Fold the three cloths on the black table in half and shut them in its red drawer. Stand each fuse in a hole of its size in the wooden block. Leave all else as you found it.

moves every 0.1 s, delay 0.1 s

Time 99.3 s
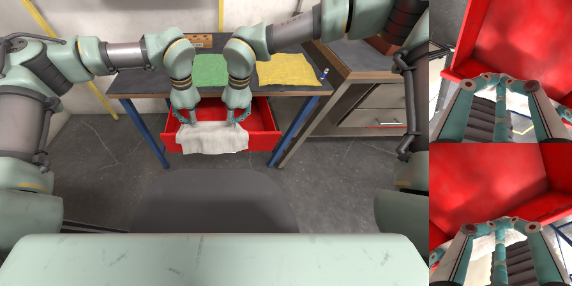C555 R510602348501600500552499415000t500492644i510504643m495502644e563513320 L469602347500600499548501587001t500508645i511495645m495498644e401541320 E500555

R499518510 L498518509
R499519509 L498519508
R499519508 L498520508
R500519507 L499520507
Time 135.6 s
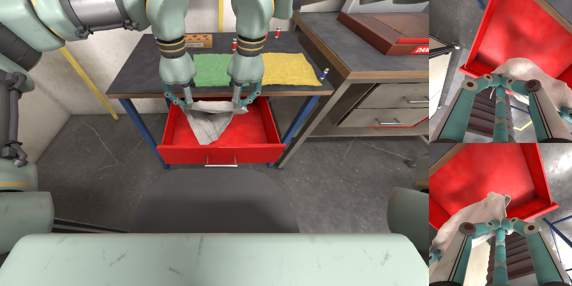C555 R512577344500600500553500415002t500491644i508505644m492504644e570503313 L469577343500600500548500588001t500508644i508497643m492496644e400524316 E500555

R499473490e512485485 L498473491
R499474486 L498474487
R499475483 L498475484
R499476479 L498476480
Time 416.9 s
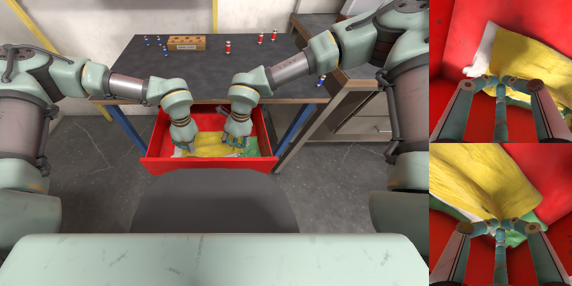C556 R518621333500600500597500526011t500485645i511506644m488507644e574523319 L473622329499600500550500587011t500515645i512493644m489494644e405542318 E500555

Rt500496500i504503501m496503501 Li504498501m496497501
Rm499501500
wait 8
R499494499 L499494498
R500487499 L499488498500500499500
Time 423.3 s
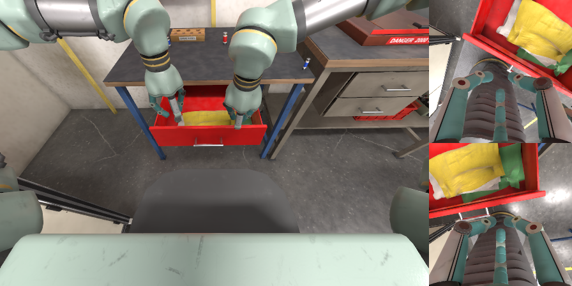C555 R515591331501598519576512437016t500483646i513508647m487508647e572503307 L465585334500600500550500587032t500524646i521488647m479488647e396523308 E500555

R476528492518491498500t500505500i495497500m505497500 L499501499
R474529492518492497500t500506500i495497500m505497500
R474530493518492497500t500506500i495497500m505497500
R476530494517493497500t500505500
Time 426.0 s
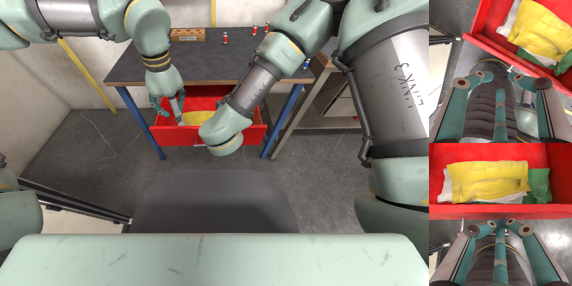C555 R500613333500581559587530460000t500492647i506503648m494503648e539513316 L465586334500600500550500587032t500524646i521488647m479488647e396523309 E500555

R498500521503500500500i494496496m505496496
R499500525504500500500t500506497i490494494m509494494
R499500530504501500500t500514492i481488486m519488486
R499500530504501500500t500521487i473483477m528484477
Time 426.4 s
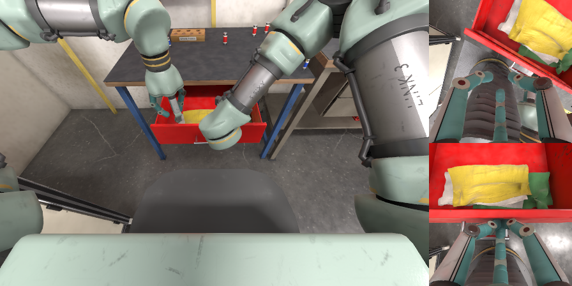C555 R503609341499579561587531461000t500493646i506504647m494504647e544510319 L469581336500600500550500587032t500524646i521488647m479488647e400519311 E500555

R500500530504501500500t500520487i473483477
R500500530504500500500e516505503
R500500530505500500500e514504503
R500500530i473483477
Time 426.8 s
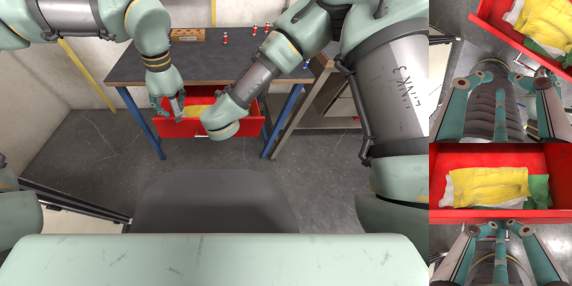C555 R503609349499577564587532462000t500495646i505504647m494504647e546511320 L469581336500600500550500587032t500524646i521488647m479488647e400519311 E500555

R500500530505501500500
R500500530
R500500530505501500500
R501499530
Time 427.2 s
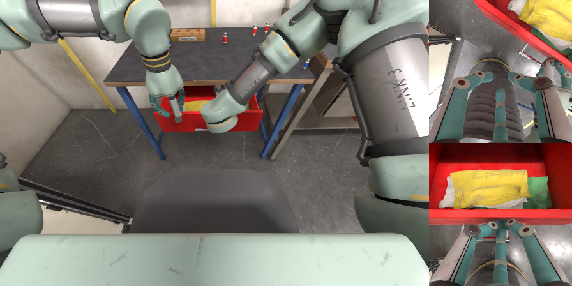C555 R503609358500575566587533463000t500495645i505504647m494504647e546513320 L469582336500600500550500587032t500524646i521488647m479488647e400519311 E500555

R501499530504500500500
R501499531504500500500
R500499531505500500500
R500500531e510508503
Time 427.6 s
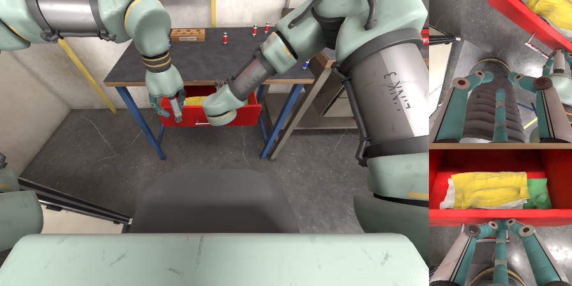C555 R503609366499573569587535464000t500495645i505504647m494504647e548515321 L469582336500600500550500587032t500524646i521488647m479488647e400519311 E500555

R500500530504501500500e510508503
R500499530504501500500
R500499530504501500500
R500499530504500500500
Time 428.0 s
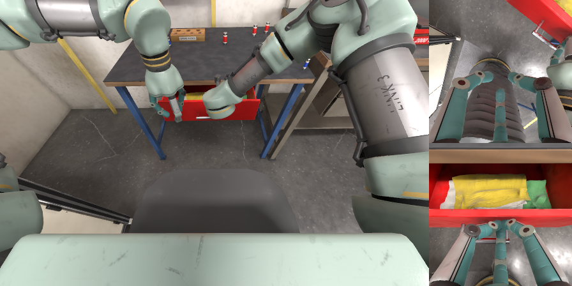C555 R503609375500570571587536465000t500495645i505504647m494504647e548517322 L469581336500600500550500587032t500524646i521488647m479488647e400518311 E500555

R500499530504500500500
R500499530504500500500
R500499530504500500500
R500499530504501500500e517518506
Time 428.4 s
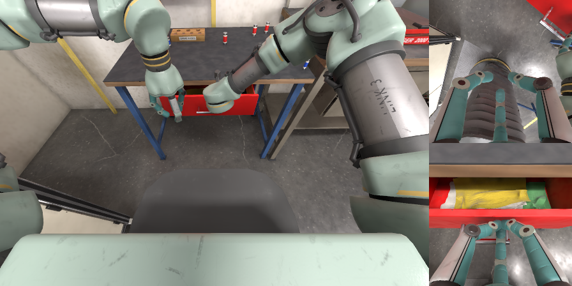C555 R499613381499568573587537467000t500495645i505504647m494504647e544524321 L465585334500600500550500587032t500524646i521488647m479488647e396523309 E500555

R500499529504501500500e516519506
R500499527
R500499523503500500500
R501499518
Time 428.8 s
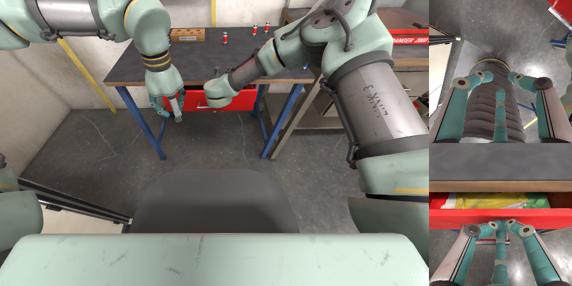C555 R499613389500566575587538467000t500495645i505504647m494504647e545529323 L465585334500600500550500587032t500524646i521488647m479488647e396523309 E500555

R501499512
hold
hold
hold
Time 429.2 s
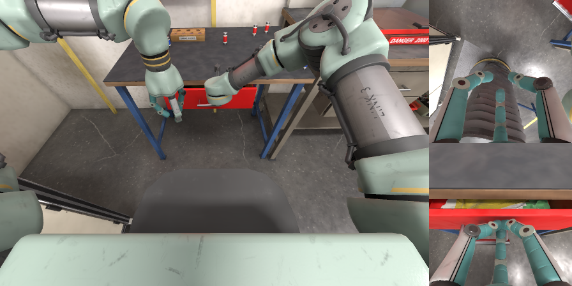C555 R499613392499565576587538468000t500495645i505504647m494504647e546530323 L465585334500600500550500587032t500524646i521488647m479488647e396522309 E500555

hold
R500499505502501500500
R500499507503501500500
R501499509504501500500
R501499510505501500500
R501499510505501500500
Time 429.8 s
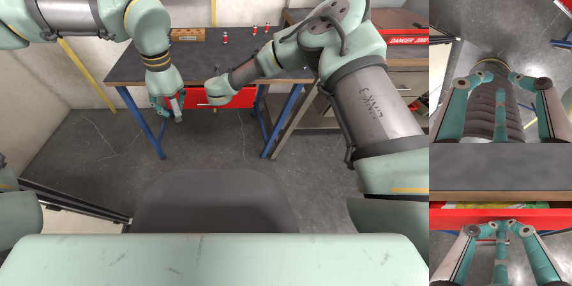C555 R499613393499564577587539469000t500495645i505504647m494504647e546531323 L465585334500600500550500587032t500524646i521488647m479488647e396522309 E500555

R501499510505501500500
R501499510505501500500
R501499511506501500500
R500499511
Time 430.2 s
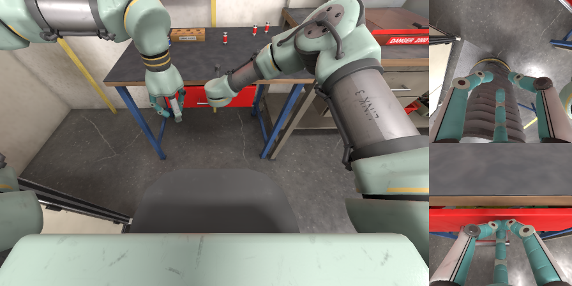C555 R500613395500560580587540470000t500495645i505504647m494504647e545533324 L465585334500600500550500587032t500524646i521488647m479488647e396522309 E500555

R500499511504501500500
R500499511
R500499511
R500499511
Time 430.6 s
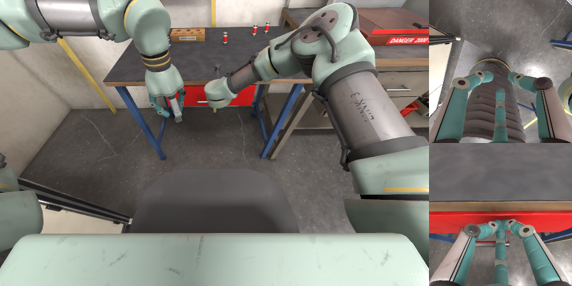C555 R500613398500557582586541471000t500495645i505504647m494504647e544535324 L465585334500600500550500587032t500524646i521488647m479488647e396522309 E500555

R500499510
R500499510
R500499511
R500499512
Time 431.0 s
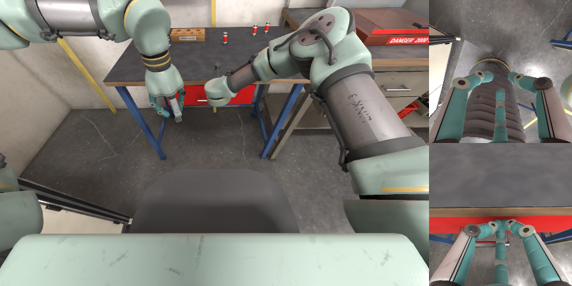C555 R500613400500557582586541471000t500495645i504504647m494504647e544536324 L465585334500600500550500587032t500524646i521488647m479488647e396522309 E500555

R499501500500500500500
R500500499501500500500m528483477
hold
Ri473483478
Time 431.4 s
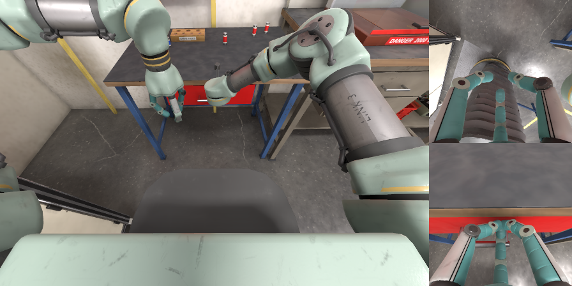C555 R503609403500557582586541471000t500495645i504504647m494504647e548532327 L469581337500600500550500587032t500524646i521488647m479488647e400519311 E500555

hold
L499500498
Lt500499500i498501500m501501500
R502498495t500513491i480487483m521487483 L498501500500498500500t500498500i497502499m503502499
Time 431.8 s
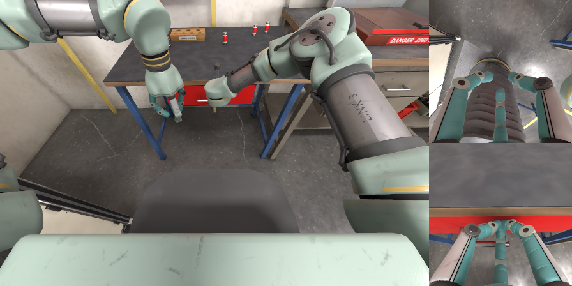C555 R500613400500557582586541471000t500495645i504504647m494504647e544536324 L465585334500600500550500587032t500524646i521488647m479488647e396522308 E500555

R504496488499501500500t500494498i499498494m502499494 L497501501501496499500t500499500i499500500m501501500
R508494477498501500500t500480500i519510499m482510499 L494501503501493499500t500497499i496502498m504502498
R510492466496501501500t500476501i523513500m477514500 L493501504502490498500t500499500i500500501m500500501
R514489459494502502500t500479502 L490501506502487497500t500497499i496502499m504502499
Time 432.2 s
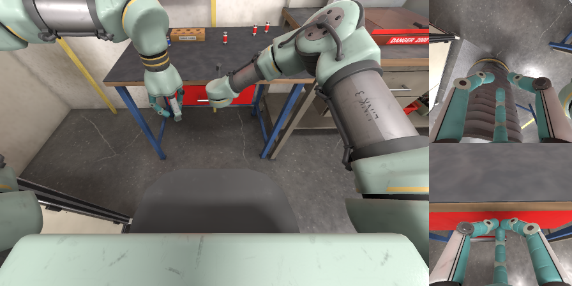C555 R501612396500558582586541470013t500483645i512507644m488506644e546534324 L464585334501600501546499589026t500522646i518490646m482489646e395523308 E500555

R518486456492503503500e534471490 L489501507502484497500t500493497i491505496m509505496
R522483457490506506500i505503501m496503501e538470488 L489501509502483497500t500500501i501500500m500500501
R524479460487509508500e542470485 L488502509502482497500m497499501
R527475463485512509500 L488502510503481496500
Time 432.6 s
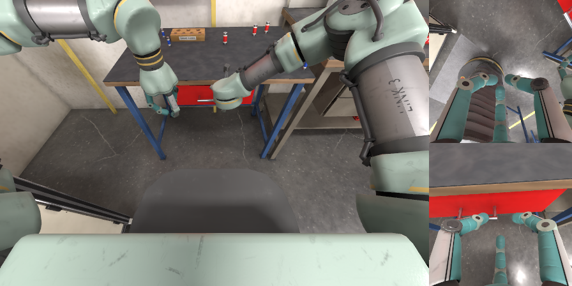C555 R508608382501565576583542463049t500467646i528516646m472516646e553525321 L461585337504600503530496595018t500519645i514492645m486491645e392524307 E500555

R528472465484513510500 L488502509503481496500
R529470468484513510500 L487501509503481496500
R530469469484513511500 L487501509503481497500
R529470470484513511500 L487501510503481497500
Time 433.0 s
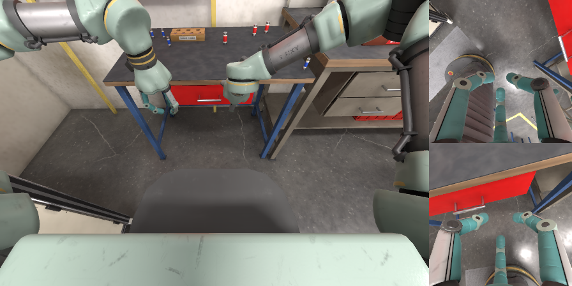C555 R517599371503577564572543445050t500467646i529516647m472517647e565515315 L458586341507600507509492599025t500521647i518490646m482490646e388527305 E500555

R529472470483514511500 L488502510502481497500
R526475470484514510500 L488502510502482496500
R525479469484515509500 L488502510502482496500
R523483469485516507500 L488501509503482497500
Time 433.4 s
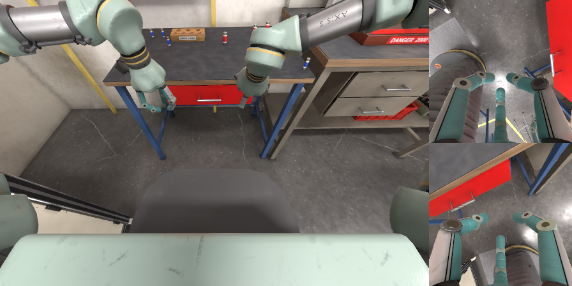C555 R526590361501587549557540428050t500467646i529516647m472517647e579508308 L454586344508599511488490599026t500521647i518490646m482490646e385529303 E500555

R522485469485517506500 L488501509503482497500
R521486469486518505500 L488501509503482497500
R520487469486518505500 L488502509502482497500
R519488468486518504500 L488502508502482497500
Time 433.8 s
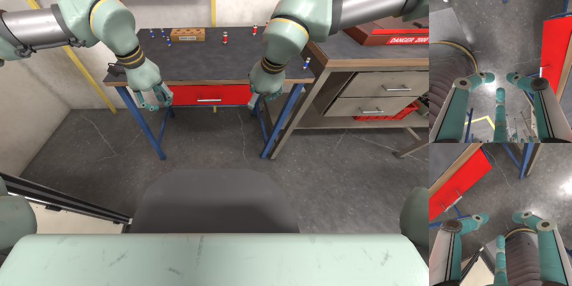C555 R533586353502593536542532415050t500467646i529516647m472517647e587506302 L451586347509598515471488595026t500521647i518490646m482490646e382530302 E500555

R518489469485518504500e526498481 L488502509502482497500
R518490469485519504500 L488501509503482496500
R517491469486519504500 L489501509503482496500
R515493470486518504500 L489501508503483497500
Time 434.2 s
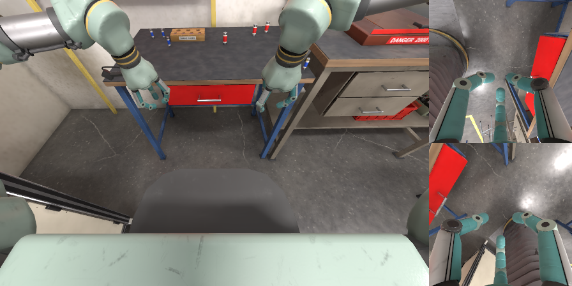C555 R540582341503598518519517403050t500467646i529516647m472517647e592504297 L447586351509598520450487586026t500521647i518490646m482490646e380532301 E500555

R514495472487516504500 L490502507502484497500
R511497477489514503500 L491502506502487498500
R508499482492511502500 L493501505501489498500
R504499488494507501500 L495501503501493499500
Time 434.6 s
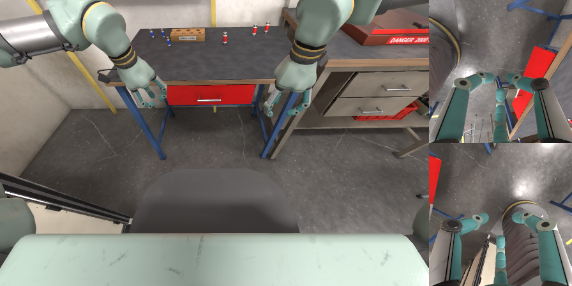C555 R545580332501600504501504400050t500467646i529516647m472517647e597504293 L445587353508597524436487576026t500521647i518490646m482490646e378534300 E500555

R502500493
hold
hold
hold
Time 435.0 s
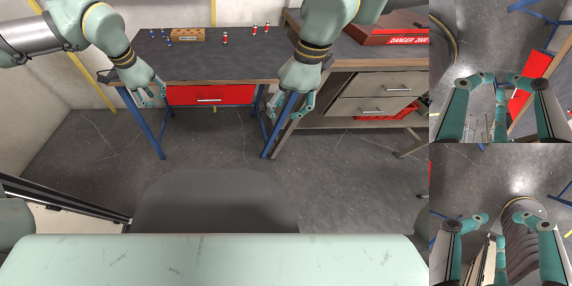C555 R546580330500600500497500400050t500467646i529516647m472517647e599504292 L444587354508597525432487572026t500521647i518490646m482490646e378534299 E500555

hold
R498497499e509502496 L499497499e510492508
R498490499e509495496 L499491500e510485508
R498481499e509486495 L499481500e510476508
R499472499e509479494 L499473499e510469507
R499469499e509477494 L499469499e510467507
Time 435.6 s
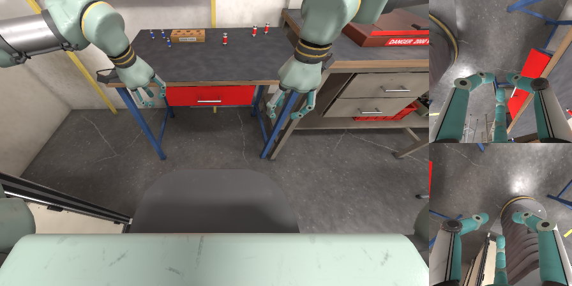C555 R546579330500600500497500400050t500467646i529516647m472517647e599503292 L444585354508597525432487572026t500521647i518490646m482490646e378533299 E500555

R499471499e510478495 L499471499e510468508
R498472499e510478496 L499472499e510469508
R498474500e510479497 L499474499e510469508
R498475500e510479497 L499475499e510470508
